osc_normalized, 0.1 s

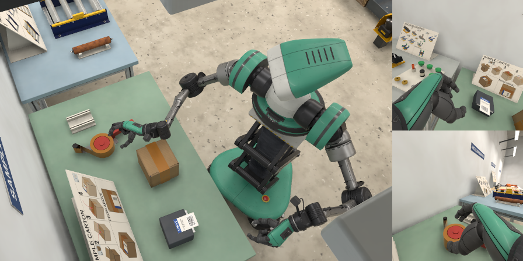R 619 -455 151, 67 -29 -68, 0 -92 39, 58, tips 15 10 125, 24 83 126, 6 83 125, -10 40 66, -21 39 60. L 569 235 293, 20 -74 -64, -97 -25 -1, 23, tips 15 -21 124, 15 -73 125, 7 -43 74, -9 -41 66, -21 -39 60. Base. Camera 1021 292 1577, -41 -32 -86, -67 74 5

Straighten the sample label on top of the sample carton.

[0.017, 0.137, 0.044, -0.083, -0.049, 0.013, 0.20, 0.000, 0.015, 0.000, 0.000, -0.026, 0.000, 0.000, -0.024, 0.000, 0.000, 0.000, 0.000, 0.000, 0.000, 0.000, 0.000, 0.000, 0.000, 0.000, 0.000, 0.000, 0.53, 0.000, 0.000, 0.000, 0.000, 0.000, 0.000, 0.000, 0.000, 0.000, 0.000, 0.000, 0.000, 0.000, 0.000, 0.000, 0.000, 0.000, 0.000]
